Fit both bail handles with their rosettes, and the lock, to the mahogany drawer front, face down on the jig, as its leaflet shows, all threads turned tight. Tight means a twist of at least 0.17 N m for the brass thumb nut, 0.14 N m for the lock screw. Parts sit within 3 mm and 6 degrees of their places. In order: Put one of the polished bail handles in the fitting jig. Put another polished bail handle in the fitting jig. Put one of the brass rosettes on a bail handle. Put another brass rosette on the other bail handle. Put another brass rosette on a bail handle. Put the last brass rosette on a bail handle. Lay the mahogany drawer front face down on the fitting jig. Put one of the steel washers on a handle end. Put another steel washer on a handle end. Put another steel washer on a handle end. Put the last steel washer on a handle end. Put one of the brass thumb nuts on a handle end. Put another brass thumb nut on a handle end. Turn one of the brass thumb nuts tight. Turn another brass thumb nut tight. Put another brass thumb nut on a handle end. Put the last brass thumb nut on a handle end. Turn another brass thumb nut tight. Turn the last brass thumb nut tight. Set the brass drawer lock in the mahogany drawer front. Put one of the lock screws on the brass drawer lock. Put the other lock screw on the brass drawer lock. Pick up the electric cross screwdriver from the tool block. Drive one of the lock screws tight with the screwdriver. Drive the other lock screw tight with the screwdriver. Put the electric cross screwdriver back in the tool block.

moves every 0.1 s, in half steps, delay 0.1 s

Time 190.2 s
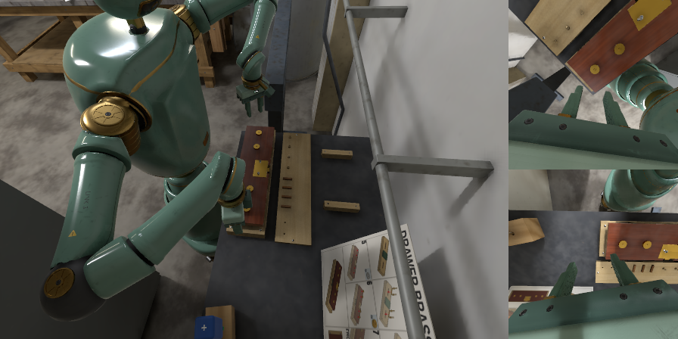C554 R479648312501600501490500599062e426595266 L492657428500600500413500451038e504573493

R475462399498502501500
R475466399
R476468396500504500500
R476474396
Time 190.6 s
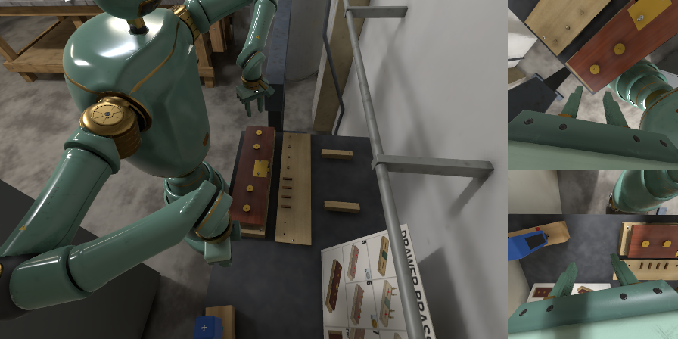C554 R474641293501600500490500600062e407588266 L492657428500600500413500451038e504573493

R474482397
R475490394498502501500
R475498394
R478502409498502501500e484506503
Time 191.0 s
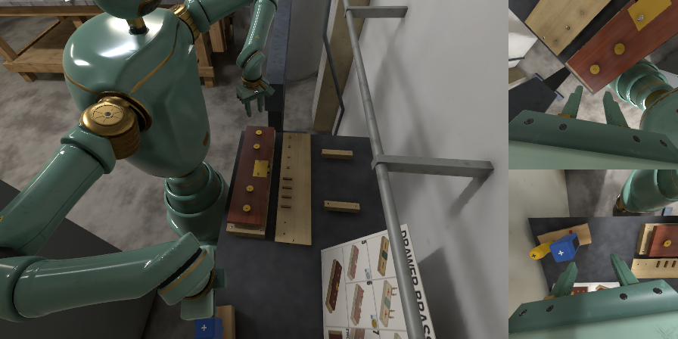C554 R468636267501600501493499600062e396584268 L492657428500600500413500451038e504573493

R484502430e492506502
R490502456e500502500
R495502480498502501500
hold
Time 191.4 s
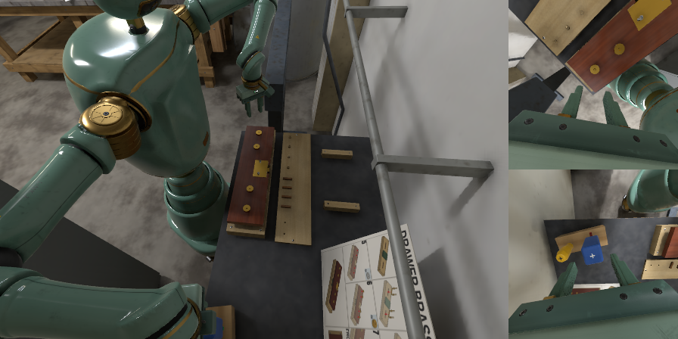C554 R465637253501600501493499600062e394584269 L492657428500600500413500451038e504573493

hold
hold
hold
hold
R499532503500496500500
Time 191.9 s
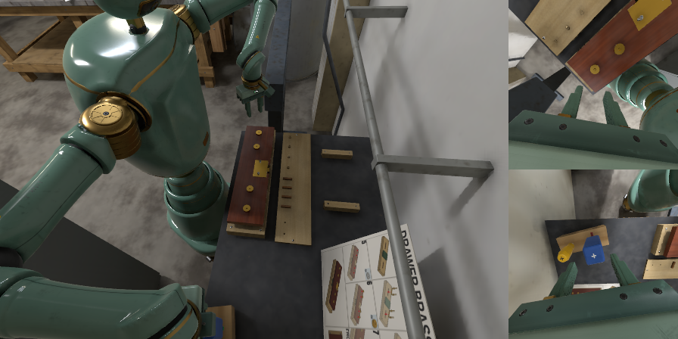C554 R465637253501600501494499600062e394585269 L492657428500600500413500451038e504573493

R500568504500494500500
R499588503
R498592501
R498576501
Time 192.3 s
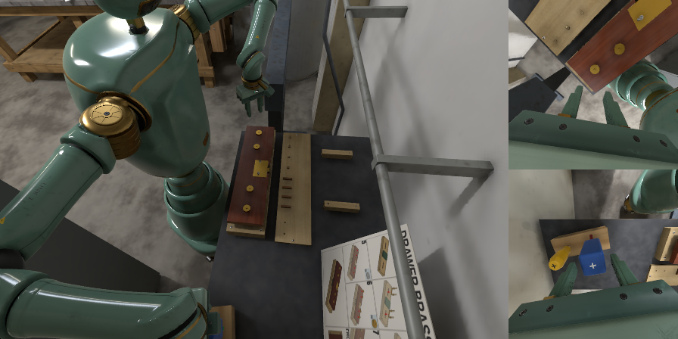C554 R465647254501600501491499600062e395585268 L492657428500600500413500451038e504573493

R498552501
R500524500
R500506500
hold
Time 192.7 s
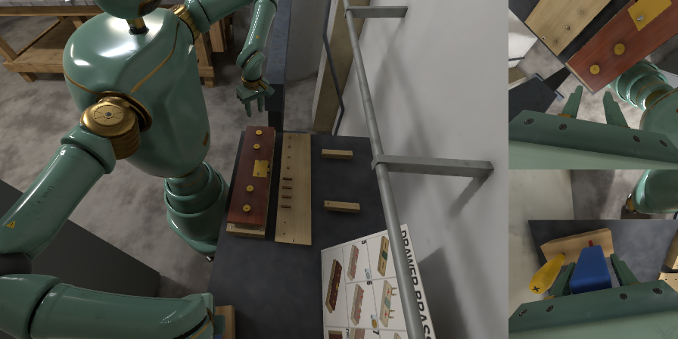C554 R465662253501600500491500600062e397586268 L492657428500600500413500451038e504573493

hold
R498498501500500500466
hold
R500500500
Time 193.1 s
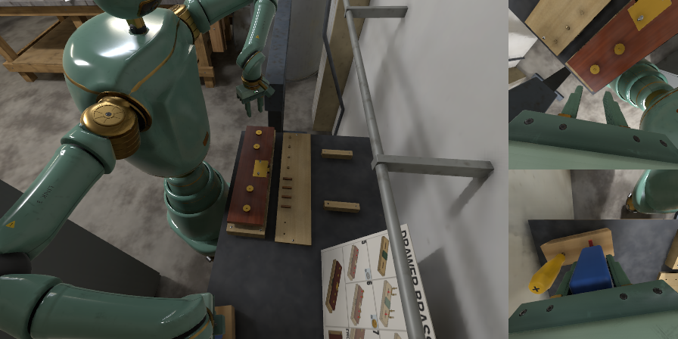C554 R465662253501600500491500600042e397586268 L492657428500600500413500451038e504573493

hold
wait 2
R500486500
R500470500
R500452500
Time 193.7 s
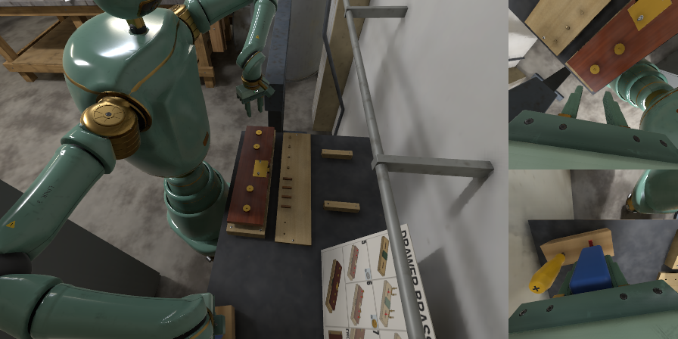C554 R465661253500600501491500600042e397586268 L492657428500600500413500451038e504573493

R498442501
R498432501e490500503
R501424502
R503416510
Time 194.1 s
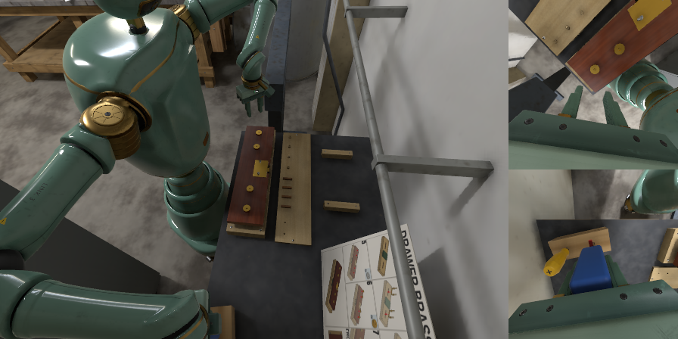C554 R465651253501600501491500600042e394585268 L492657428500600500413500451038e504573493

R504416527
R513440558
R521470588
R523490602
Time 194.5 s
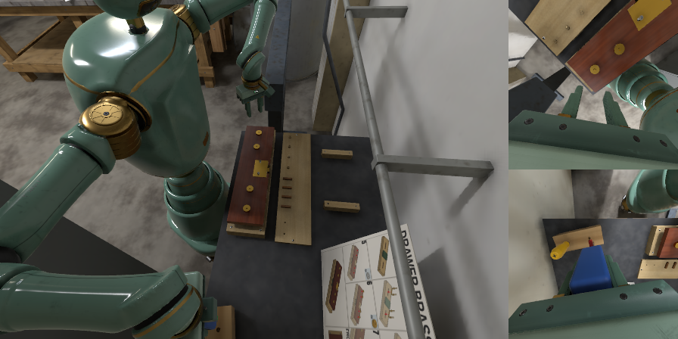C554 R466633260501600500491500600042e394584269 L492657428500600500413500451038e504573493

R523498607
R522500609
R522500609
R524500608
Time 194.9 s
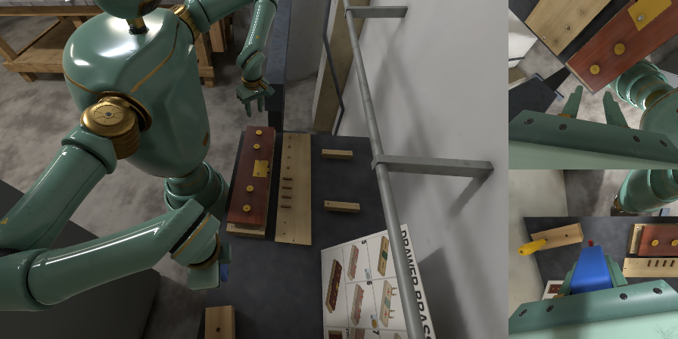C554 R471632279501600500491500600042e401585267 L492657428500600500413500451038e504573493

R524500608
R524498608
R523498607e600524505
R523500607
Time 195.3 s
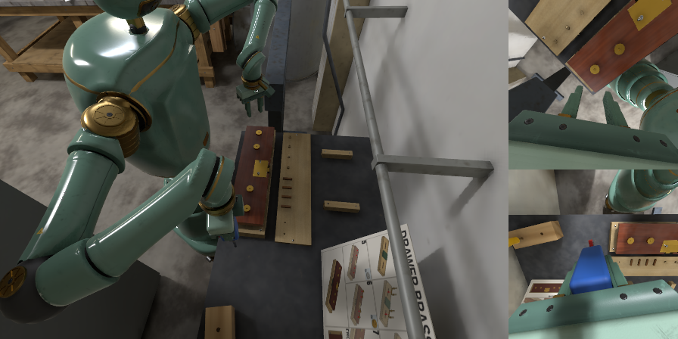C554 R477632306500600500491500600042e418591265 L492657428501600500413500451038e504573493

R521500608
R521500608
R522498605
R521498608
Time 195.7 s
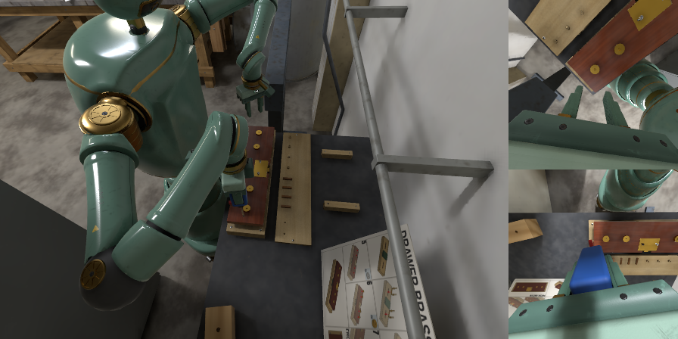C554 R482633329500600500491500600042e443594270 L492657428501600500413500451038e504573493

R521500608
R523500607e601500575
R523498607e593502581
R521500608e583498589
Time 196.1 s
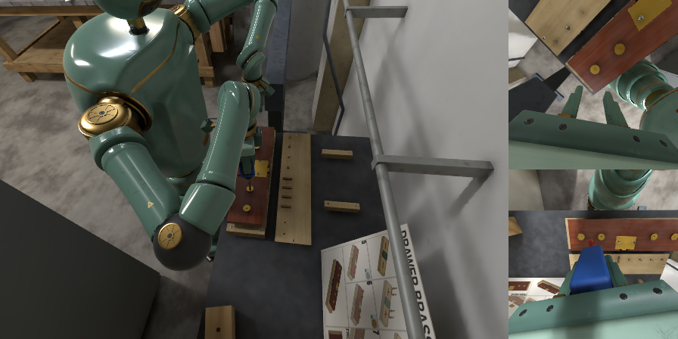C554 R487633349500600500491500600042e467593284 L492657428500600500413500451038e504573493

R522502605e572496594
R521504603e563500592
R520506595e550504589
R516506574
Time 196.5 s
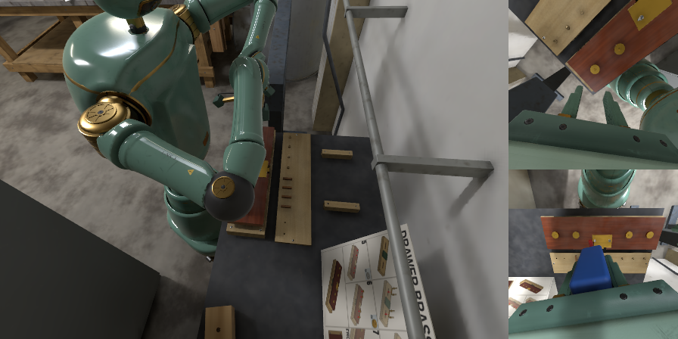C554 R492634375499600500491500600042e484593305 L492657428500600500413500451038e504573493

R509504551
R504502527501500502500
hold
hold
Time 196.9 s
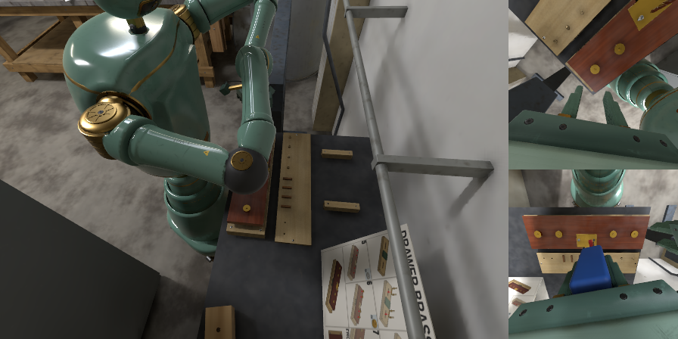C554 R495635387499600500491500600042e489593316 L492657428500600500413500451038e504573493

hold
hold
hold
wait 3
R498516501 L503516505
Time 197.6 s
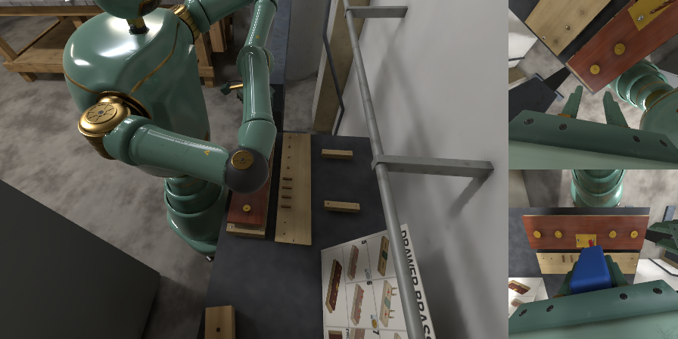C554 R495636387499600500491500600042e489593316 L492657428500600500413500451038e504573493

R498534501 L504534509
R500530500 L505540511
R500516500 L507534510
R498510501 L503520505
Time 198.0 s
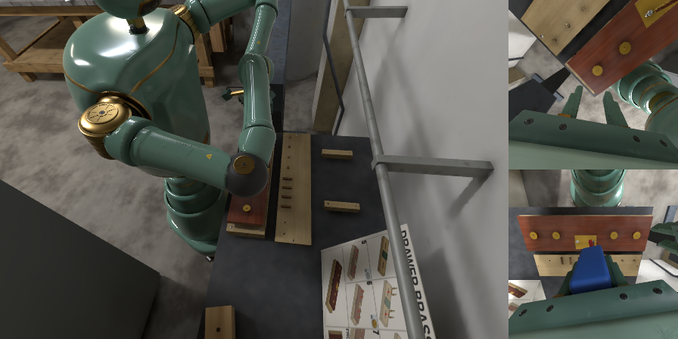C554 R495641387499600500491500600042e489597316 L493663430500600500413500451038e505577494

R498512501e497522499
Re497520499
R497506499 L500500500
R497506499501500502500 L500500500
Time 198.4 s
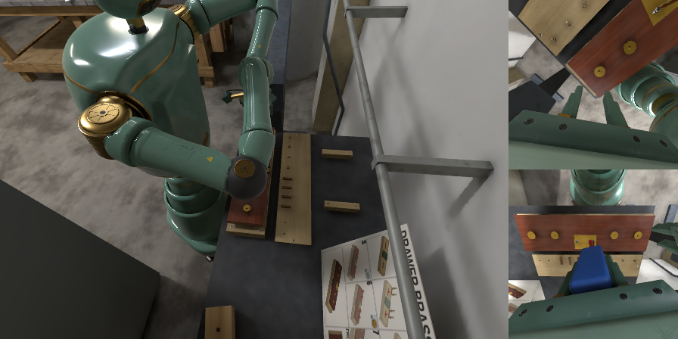C554 R495643387500600500491500600042e488600316 L493666431500600500413500451038e505580494

hold
hold
hold
hold
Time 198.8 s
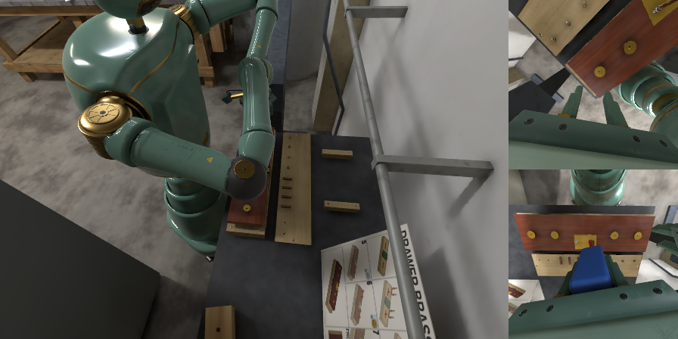C554 R495643387500600500490500599042e488600316 L493666431500600500413500451038e505580495

R498508501
hold
R497508499
hold
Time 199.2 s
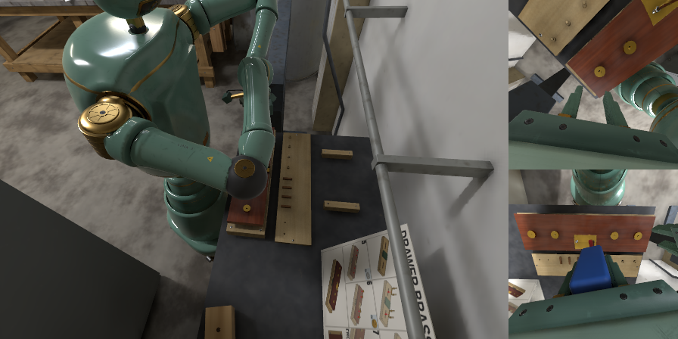C554 R495643387500600499490501599042e488600317 L493666431501600500413500451038e505580495

R497508499
hold
R497508499
hold
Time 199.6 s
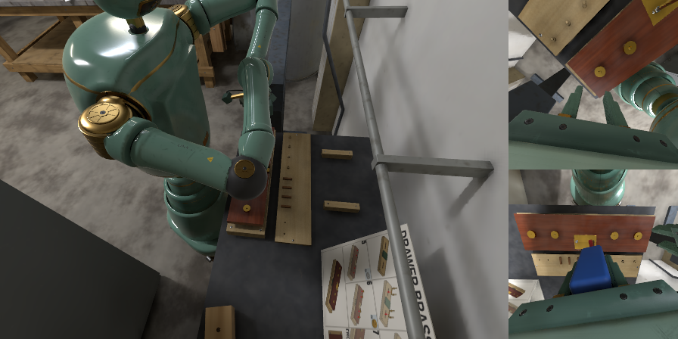C554 R495643387500600500490500599042e488600316 L493666431501600500413500451038e505580495

R497508499
hold
R497508499
hold
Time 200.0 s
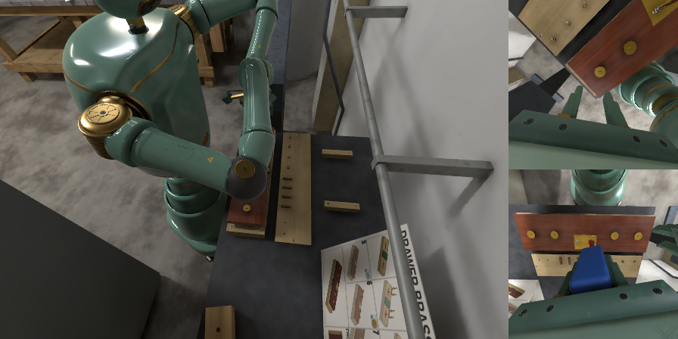C554 R495643387499600500490500599042e488601316 L493666431500600500413500451038e505580495

hold
hold
hold
hold
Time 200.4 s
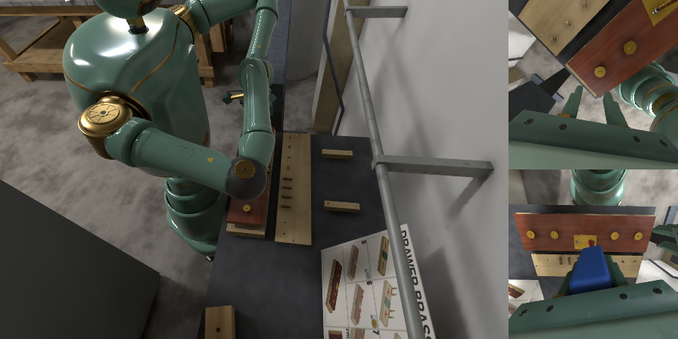C554 R495643387499600500490500599042e488601316 L493666431500600500413500451038e505580495

L500498500
hold
hold
hold
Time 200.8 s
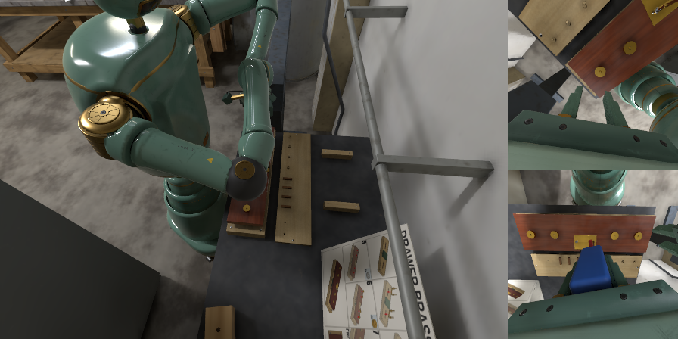C554 R495644387499600500490500599042e488601316 L493666431500600500413500451038e505580495

hold
hold
R497506499
hold
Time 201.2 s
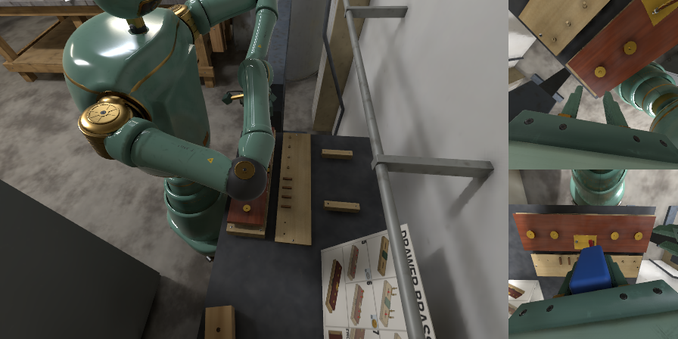C554 R495644387500600500490500599042e488601316 L494666431500600500413500451038e505580495

L499500498
R498508501
hold
hold
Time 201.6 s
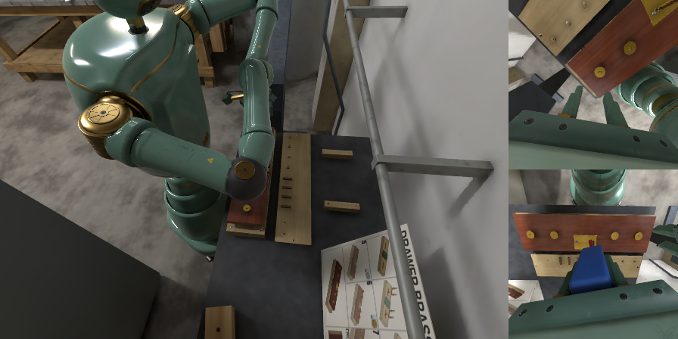C554 R495644387500600500490500599042e488601316 L493666430501600500413500451038e505580494

R497508499
hold
R497508499
hold
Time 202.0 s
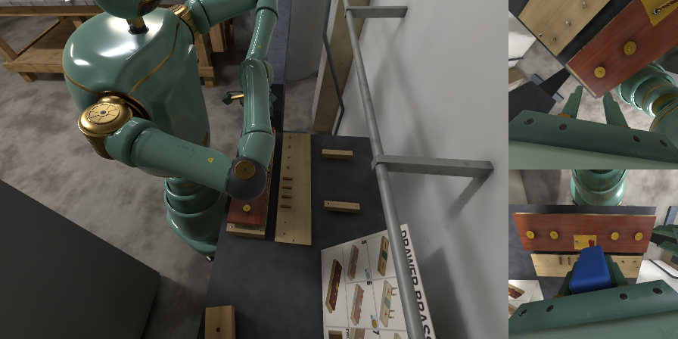C554 R495644387499600500490500599042e488601316 L493666430500600500413500451038e505580494

R497508499
R497510499
hold
hold
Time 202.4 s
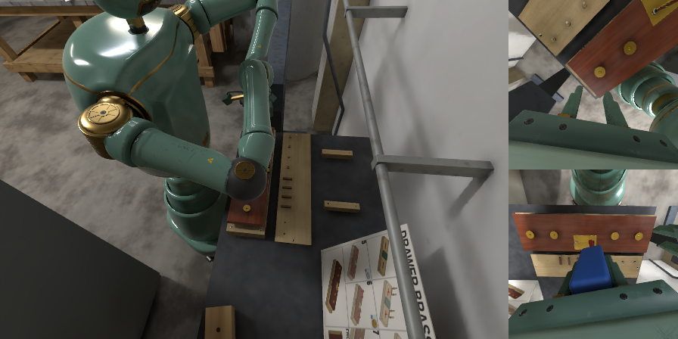C554 R495644387500600500490500600042e488602316 L493666430501600500413500451038e505580494

hold
R498508501
hold
R497508499
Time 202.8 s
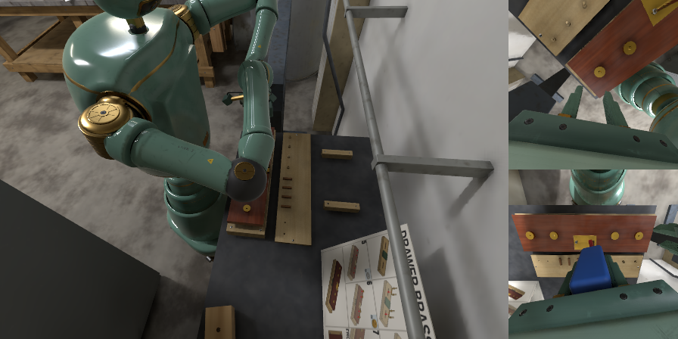C554 R495645387500600500491500600042e488602316 L493666430500600500413500451038e505580494

R497508499
hold
hold
hold
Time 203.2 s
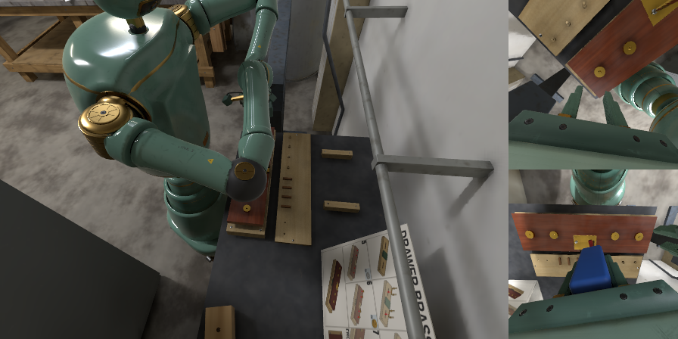C554 R495645387500600500489500599042e488602316 L493666431501600500413500451038e505580494

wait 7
R498502501
R498498501
R498496501501496502500
R498494501501490502500
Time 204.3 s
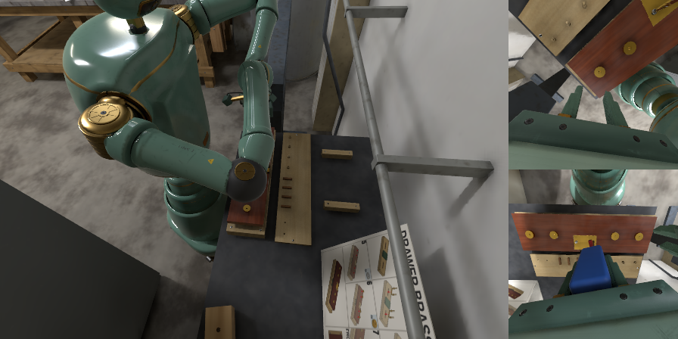C554 R495645387500600500489500599042e488602316 L494666430500600500413500451038e505580494

R498488501501492502500
R497482499
R498486501
R498494501
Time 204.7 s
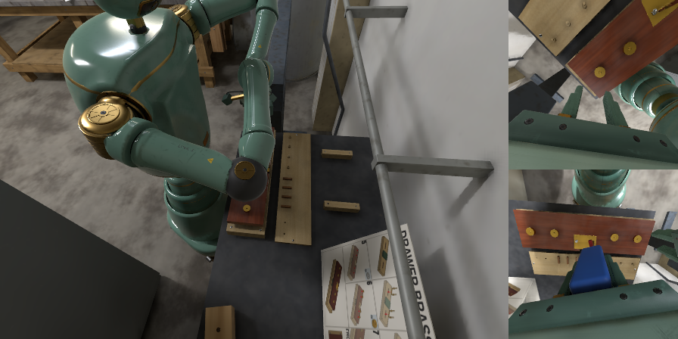C554 R495643387499600500484500599042e488601316 L494666430501600500413500451038e505580494

hold
hold
R497484490
R496472478
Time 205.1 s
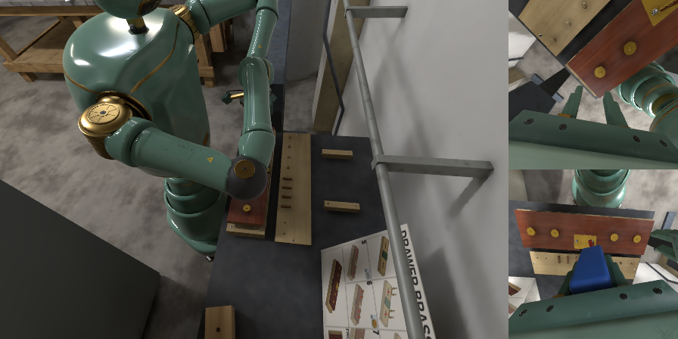C554 R495642387499600500484500599042e488600316 L494666430500600500413500451038e505580494

R492478457
R492494442e475502443
R493500445e474510451
R494500461
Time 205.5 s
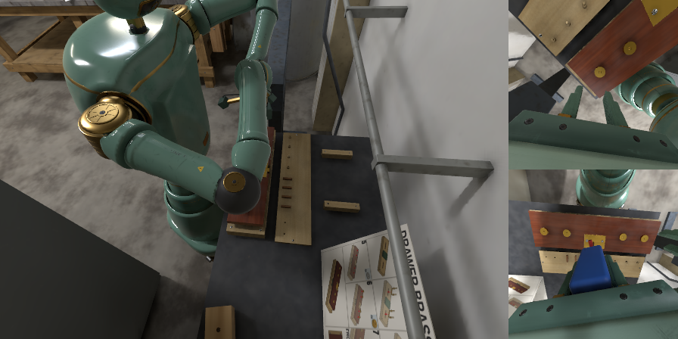C554 R494639377499600501484499599042e485598308 L493666430500600500413500451038e505580494

R495498480
hold
hold
hold
hold
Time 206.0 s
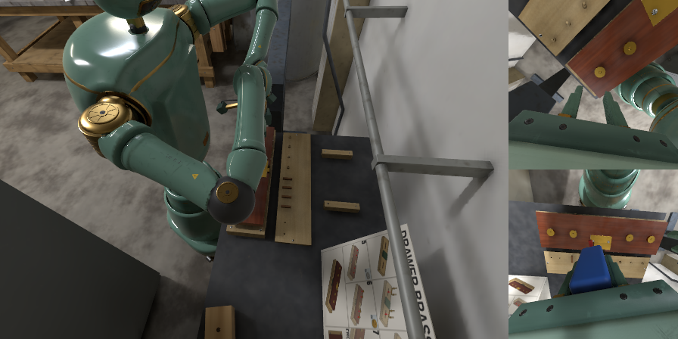C554 R493639373499600500484499599042e482598303 L494666430500600500413500451038e505580494

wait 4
R500502500
R500506500
R498510501
R498510501
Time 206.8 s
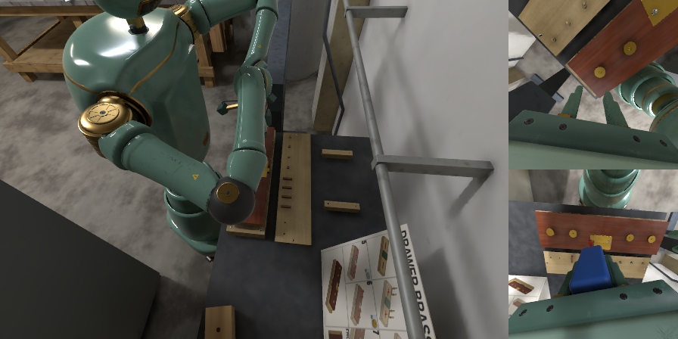C554 R493640373499600500484500599042e482599303 L494666430500600500413500451038e505580494

R498512501
R500512500
R498508501
hold
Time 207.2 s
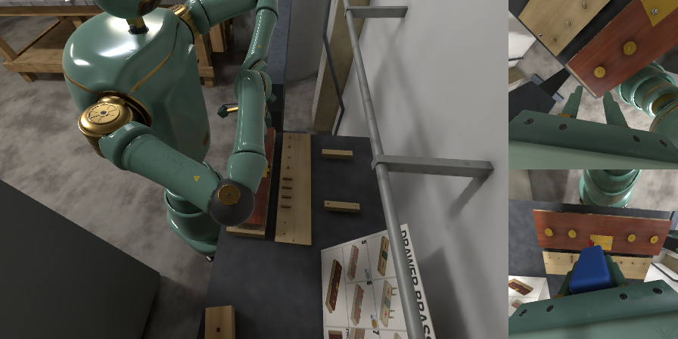C554 R494643373500600500484500599042e482601303 L493666430501600500413500451038e505580494

hold
hold
L500498500
hold
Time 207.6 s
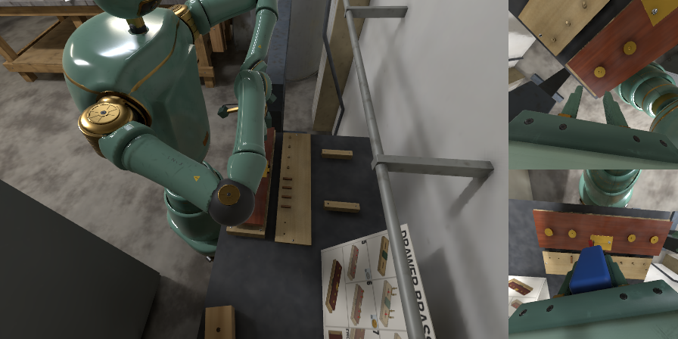C554 R494643373499600500484500599042e482601303 L493666430500600500413500451038e505580494

hold
R498506501
hold
R498508501
hold
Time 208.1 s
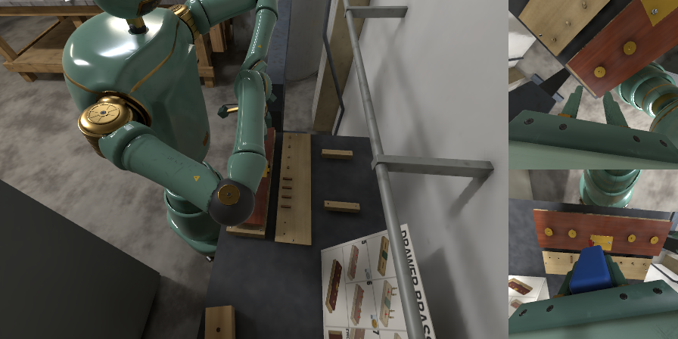C554 R494643373499600500483500599042e482601303 L493666430501600500413500451038e505580494

hold
R497508499
hold
R497510499
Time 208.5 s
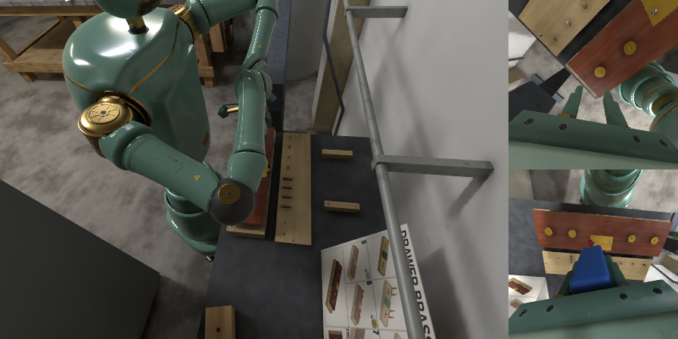C554 R494643373499600499483500599042e482601303 L494666431501600500413500451038e505580494

hold
hold
hold
hold
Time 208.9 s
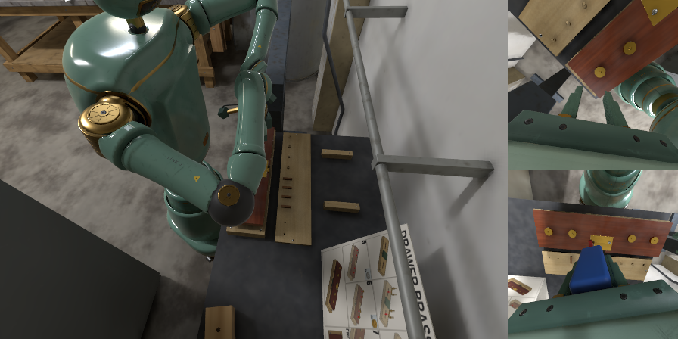C554 R494643373499600500483500599042e482601303 L494666430501600500413500451038e505580494

hold
R498508501
R498508501
hold
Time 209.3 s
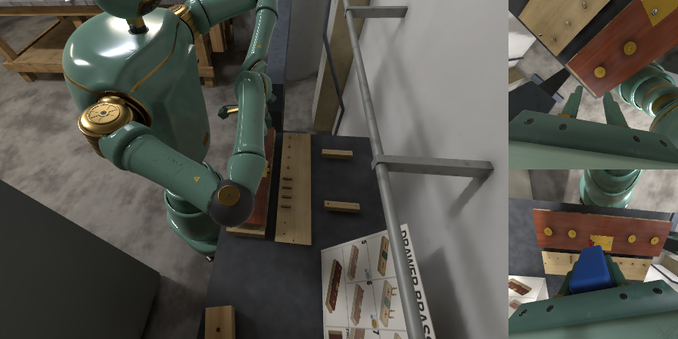C554 R494643373499600500483500599042e482601303 L494666430500600500413500451038e505580494

R496508502
hold
R498508501
R498508501
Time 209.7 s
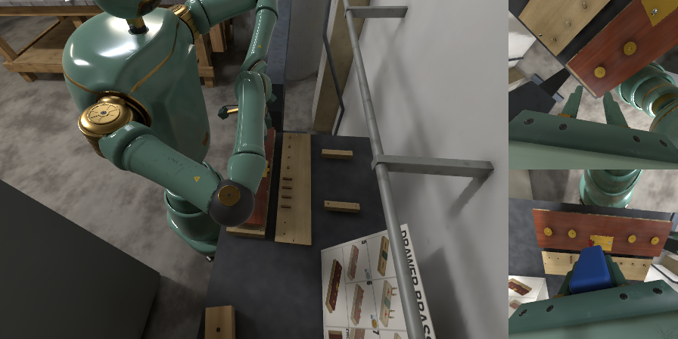C554 R493644373499600500483500599042e482602303 L494666430501600500413500451038e505580494

hold
hold
R498508501
hold
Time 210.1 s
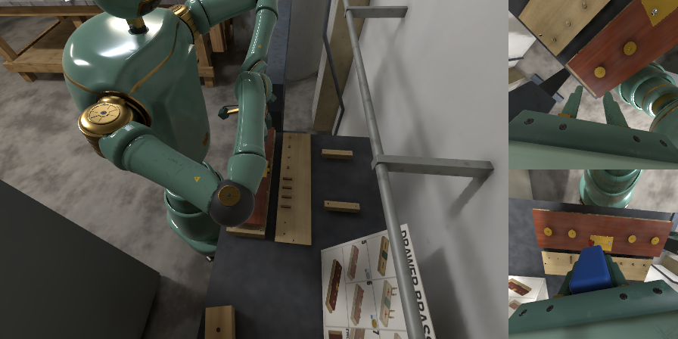C554 R494644373499600500483500599042e482602303 L494666430501600500413500451038e505580494

R496510502
hold
hold
hold
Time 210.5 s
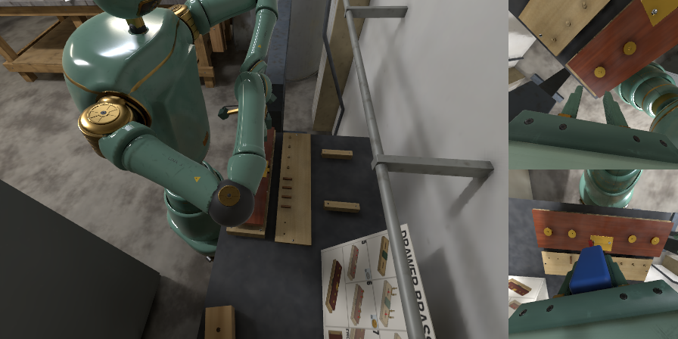C554 R493644373499600500483500599042e482602303 L493666430501600500413500451038e505580494

R497510499
hold
hold
hold
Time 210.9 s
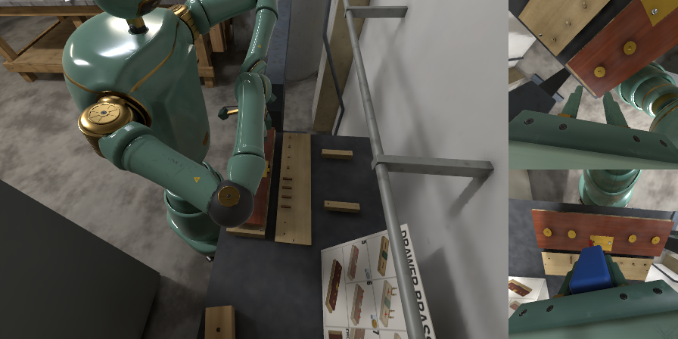C554 R494644373500600500484500599042e481602303 L493666430501600500413500451038e505580494

R498508501
hold
hold
R498508501
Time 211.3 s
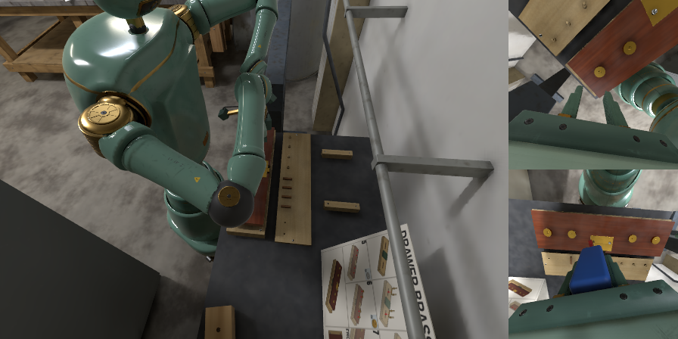C554 R494645373499600500484500599042e481602303 L493666430501600500413500451038e505580494

hold
hold
R497508499
hold
hold
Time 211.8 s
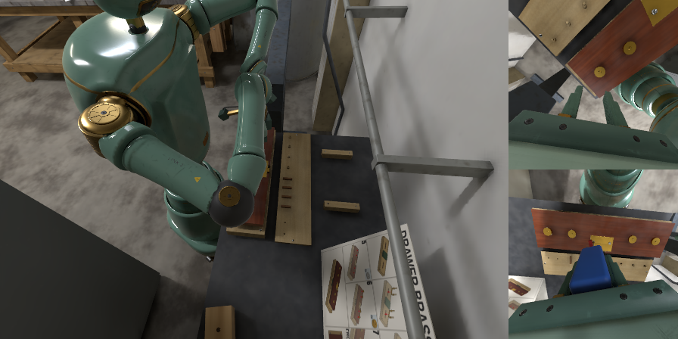C554 R494645373499600500482500598042e482602303 L493666430501600500413500451038e505580494

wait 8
R498504501
R498498501501502502500
R498498501501496502500
R496496502501490502500
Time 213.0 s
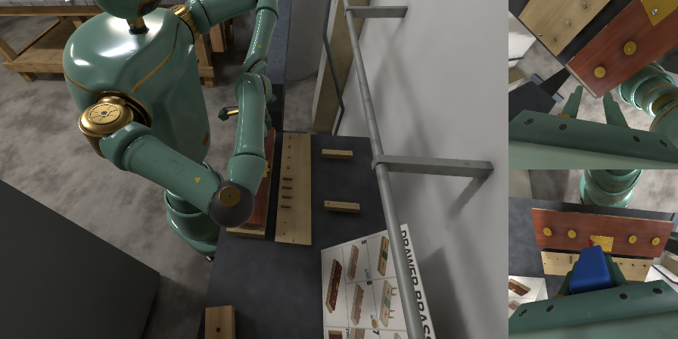C554 R494645373499600500482500598042e481602303 L494666430500600500413500451038e505580494

R496490502500490500500
R498484501
R498486501503500501500
hold
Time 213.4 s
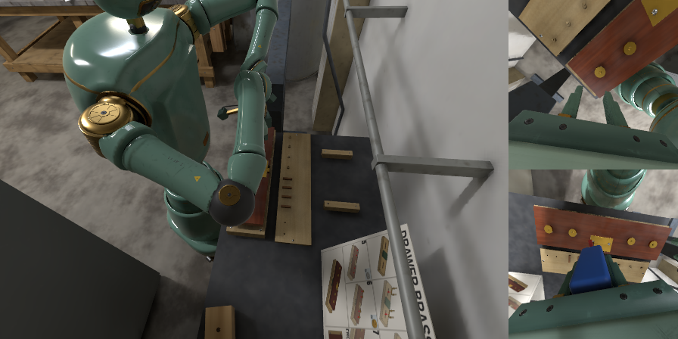C554 R493643373499600500477500597042e482601303 L494666430501600500413500451038e505579494

R499498498500500500500
Re501506502
hold
hold
